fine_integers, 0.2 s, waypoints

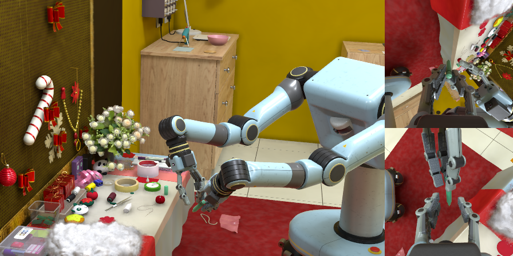R 746 -55 142, -9 45 -89, 99 -4 -12, 42. L 746 -13 150, -11 -73 -67, 58 -59 55, 14. Camera 1718 1274 883, -56 -78 -30, -82 57 4
74644,-5509,14184,-19819,-18564,-3467,4172,74631,-1295,15035,22521,6735,-4386,1435

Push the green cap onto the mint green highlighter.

74631,-8561,15257,-20527,-18251,-4019,4173,74674,-1318,15060,22528,6737,-4364,0
